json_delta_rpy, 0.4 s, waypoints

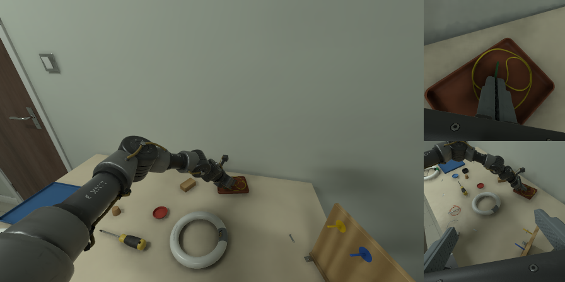R 364 -218 482, 35 76 -54, 93 -35 10, 110. L 781 170 22, 61 -32 -72, -47 -89 0, 2. Base. Camera 136 32 608, 82 31 -47, 35 -94 0

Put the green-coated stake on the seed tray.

{"right": {"position": {"x": -0.1, "y": 0.3, "z": 0.1}}, "left": {"position": {"x": 0.0, "y": -0.2, "z": 1.0}, "grip": 0.17}}
